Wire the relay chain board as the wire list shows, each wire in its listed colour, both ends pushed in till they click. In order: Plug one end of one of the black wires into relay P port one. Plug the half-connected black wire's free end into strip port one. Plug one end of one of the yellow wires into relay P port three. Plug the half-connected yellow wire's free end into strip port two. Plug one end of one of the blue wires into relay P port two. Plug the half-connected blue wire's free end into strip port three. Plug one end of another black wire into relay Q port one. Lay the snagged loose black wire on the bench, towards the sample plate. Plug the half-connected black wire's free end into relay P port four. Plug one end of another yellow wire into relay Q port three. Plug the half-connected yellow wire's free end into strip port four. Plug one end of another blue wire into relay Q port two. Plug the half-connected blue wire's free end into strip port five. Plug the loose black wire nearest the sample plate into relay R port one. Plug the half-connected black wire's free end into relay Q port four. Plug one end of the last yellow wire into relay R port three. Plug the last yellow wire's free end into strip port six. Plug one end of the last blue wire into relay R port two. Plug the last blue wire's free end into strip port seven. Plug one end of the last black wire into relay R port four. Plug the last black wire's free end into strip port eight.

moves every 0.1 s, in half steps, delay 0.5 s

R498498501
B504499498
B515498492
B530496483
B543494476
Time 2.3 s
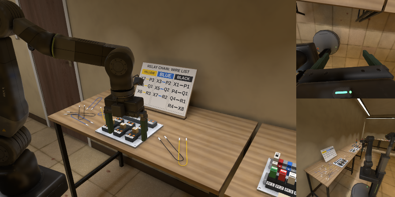C523 R474595403500600500590500457110e389504422

B552492472
R499500503 B557490469
B558490468
B554491470
B545493475
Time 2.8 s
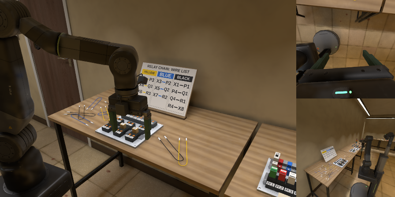C523 R480595407500600500588500453110e396504430

B533495481
B520497489
hold
hold
hold
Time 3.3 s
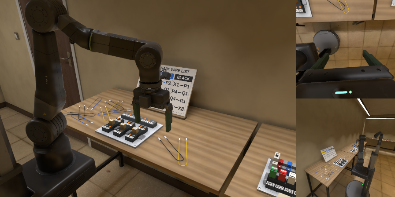C523 R497595418500600500582500443110e416504449

hold
hold
hold
hold
E501500
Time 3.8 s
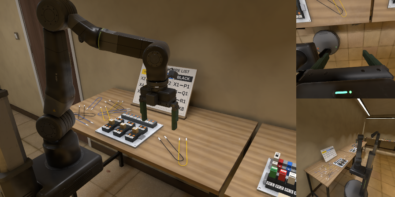C523 R499595419500600500581500441110e419504452

E514505
E538513
E561520
E569523
E554518
hold
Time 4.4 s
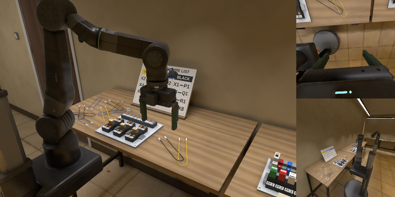C523 R500595419500600500581500442110e419504452

hold
hold
hold
hold
hold
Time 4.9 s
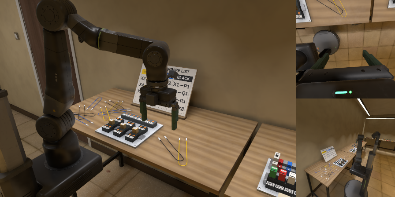C523 R500595419500600500581500442110e419504452

R490508526
R483516556498500501500
R474524584496500502500
R469530602495500502500
R465536612495500504500
R463538618495500504500
R464538619495500504500
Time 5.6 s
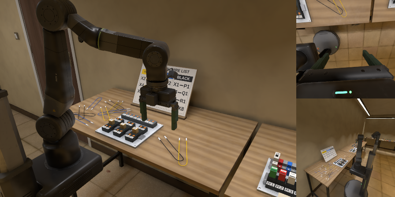C523 R499596423500600500581500441110e417503454

R463536622495500504500
R463538622494500505500
R464538619494500505500
R464538619496500506500
R465538621496500506500
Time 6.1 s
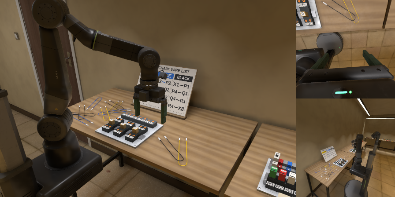C523 R490605451496600495581500441110e411502460

R465538621494500505500
R465538621494500505500
R465538621496500506500
R465540621496500506500
R465538617495500504500
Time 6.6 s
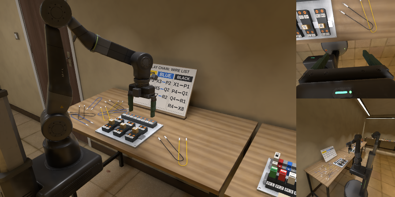C523 R481616483492599488581500441110e415504470

R465536612497500503500
R468532600497502503500
R475526586
R481520565499500503500
R486514546
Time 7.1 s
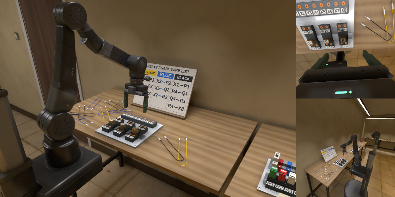C523 R471626516488597481581499442110e421509489

R494508525
hold
hold
hold
hold
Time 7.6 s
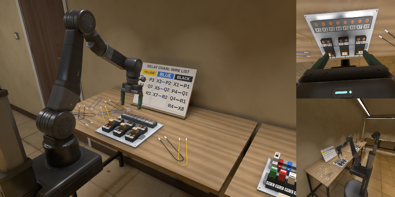C523 R464634539485596478581499441110e423516504

hold
R498498496
hold
hold
hold
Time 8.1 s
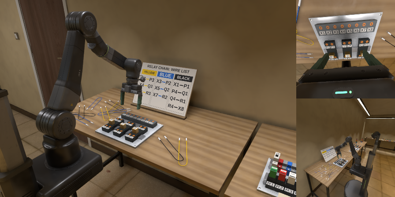C523 R464634541485597479581500441110e423516505

R497494499497516503460
R496488500495534504460
R496490502494544507460
R496492502493548508460
R498492501493548510460
R498488501495542509460
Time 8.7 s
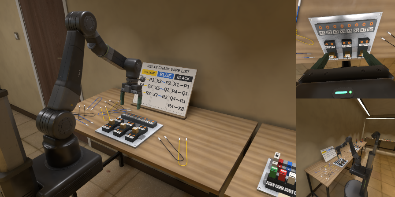C523 R464634541483596479578500438110e424516504

R497492499498524505460
R497496499500508500462
hold
hold
hold
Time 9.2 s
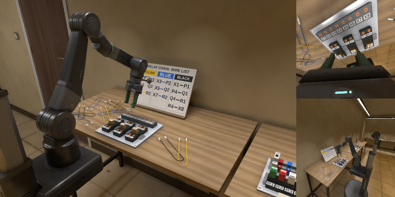C523 R463631541468593483546500411064e428517504

hold
B500503500
B500513499
B501528498
B502541498
B503551498
B503558497
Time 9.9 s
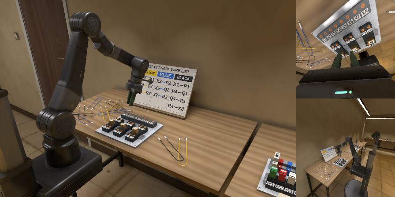C523 R463631542468593484543500410026e428517504

B504561497
B503559497
B503554497
B502546497
B502534498
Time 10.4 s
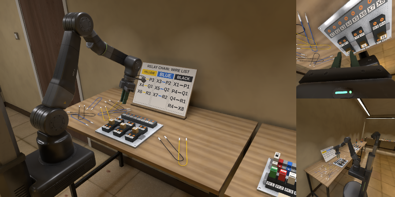C523 R449631553467593485542500409026e410517517

B501520499
R503500496501500502500
hold
hold
hold
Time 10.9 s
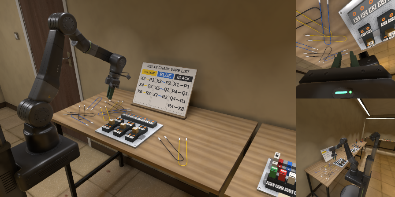C523 R427631571468593485541500409026e390517534

R497498499
hold
hold
R517500481500504500500
R537500461499510503500
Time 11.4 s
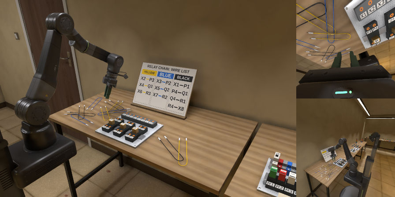C523 R425631573467593485541500409026e389517535

R556500440497522508500
R570500429496534511500
R580502420497544512500
R583500419499550516500
R581500419500552518500
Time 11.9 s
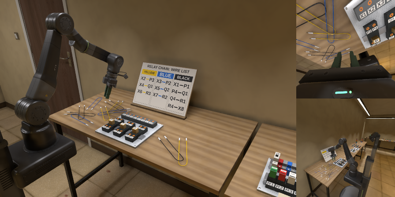C523 R427631570466593486539500408026e392518534

R579500423500552518500
R575502425501552517500
R574502427503554516500
R573500430505554515500
R573500430507554514500
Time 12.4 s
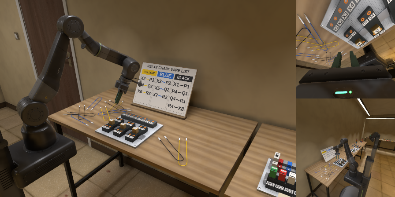C523 R448632551452588499503501400026e410523524

R572500428509554514500
R574500427510552513500
R577506424512552512500
R579512423512554512500
R579528423513552509500
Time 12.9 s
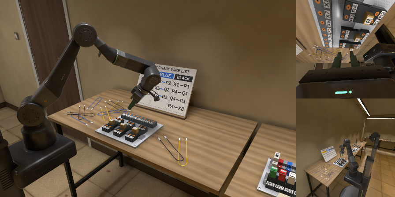C523 R469632531445578529454500411026e427531507

R573544425514548507500
R561558438512540506500
R548562451508532503500
R531558468504518500500
R521548479502508499500
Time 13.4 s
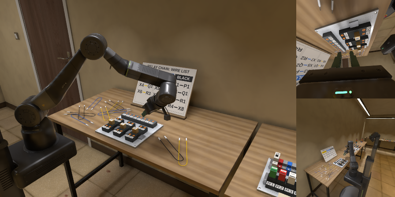C523 R491634510459567561417500445026e440543486

R509528491
hold
hold
hold
hold
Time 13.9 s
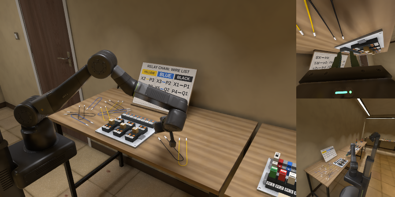C523 R504650496476560576405500470026e448557474

hold
R496498502
hold
R498498501
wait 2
R492518517500496500492
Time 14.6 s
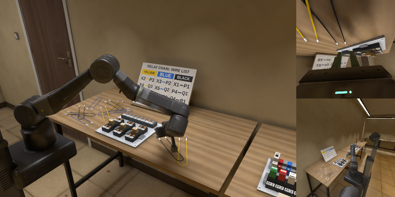C523 R505652495477560576404500471026e448558474

R488536535500492500500
R487546542497492499500
R488544535497494499500
R491536522499496498500
R495528513
R496518506500498500500
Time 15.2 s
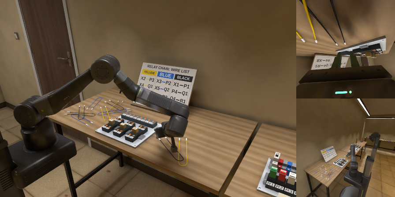C523 R504656499474560575405500468026e450560476

R496510502
R497506499
hold
hold
R497508499497500499482
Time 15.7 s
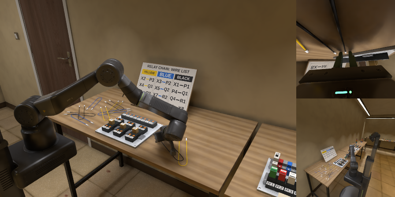C523 R503665505472561574407500464018e453565480

hold
hold
hold
hold
hold
R498502501
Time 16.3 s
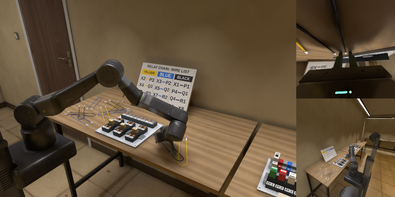C523 R503665505472561574407500464012e453565480

R498496501
R498482501
R498466501
R497468499
R497484499
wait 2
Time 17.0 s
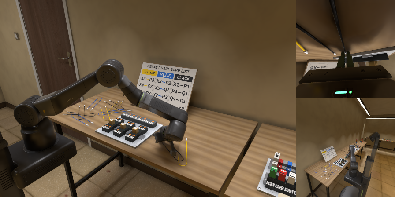C523 R503665505472562573407500464005e452564480

hold
R496472500500496500500
R496444500497490499500
R495428498490472494500
R493426499484454490500
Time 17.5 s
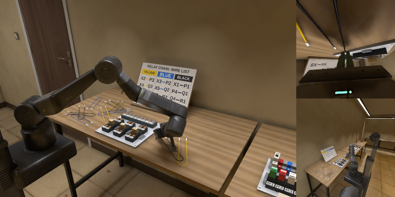C523 R503660505472562573407500464005e451561480

R493430499481446489500
R493434499482444486500
R494440496484444485500
R494444496486446484500
R494446496489446481500
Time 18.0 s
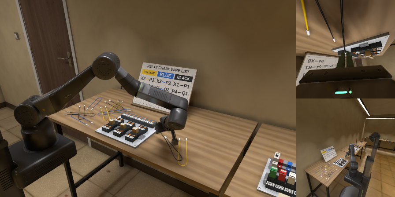C523 R502649504463566566413501451005e448555485

R494446496491446480500
R493448494491446480500
R493452494492446479500
R493452494496446478500
R494450492499446479500
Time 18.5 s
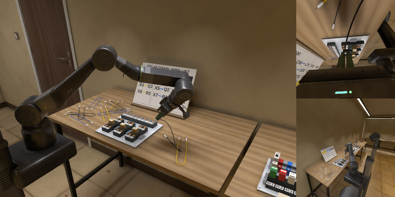C523 R501632504449580531449500414005e444549496

R494450492500446478500
R495450494503446479500
R497450493505446478500
R497450493508446479500
R496450491510446480500
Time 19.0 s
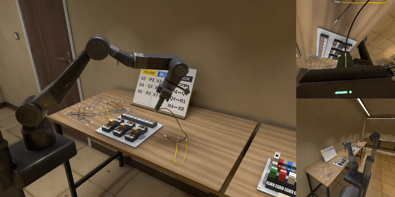C523 R500619502458591501497500400005e434538504

R496448491511446481500
R496446491514446482500
R497444493515446484500
R498440492516446486500
R498436492518446487500
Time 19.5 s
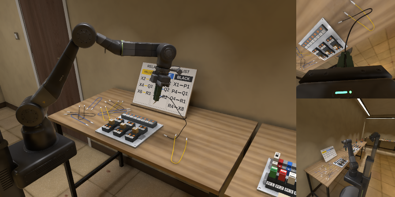C523 R500606500480597490547500412005e420524504

R496430491519448489500
R494432492516454492500
R496456495511472495500
hold
R498498501500498500500
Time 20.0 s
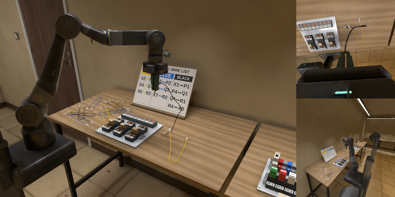C523 R500591498498600498584500446005e408516499

hold
hold
hold
hold
hold
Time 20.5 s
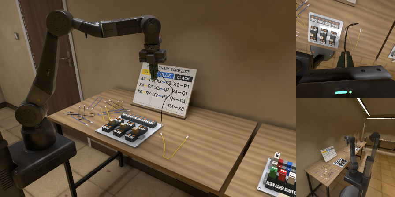C523 R499580497503600509596500471005e405514496

hold
hold
hold
hold
hold
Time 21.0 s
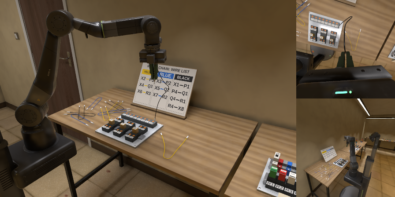C523 R499580497503600508596500471005e405514496

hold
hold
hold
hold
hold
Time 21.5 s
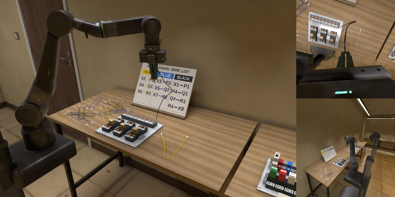C523 R499580497503600508596500471005e405514496

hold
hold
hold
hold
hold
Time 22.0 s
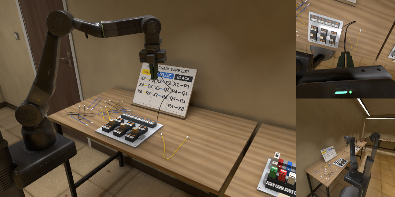C523 R499580497503600508596500471005e405514496

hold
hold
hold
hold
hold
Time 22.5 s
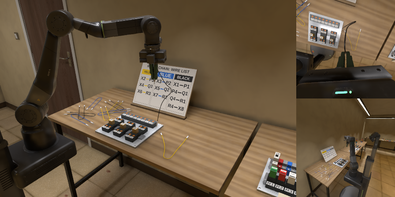C523 R499580497503600508596500471005e405514496

R503500479
R511504453502500499500
R517520432510500498500
R519540429517500494500
R514562445521500492500
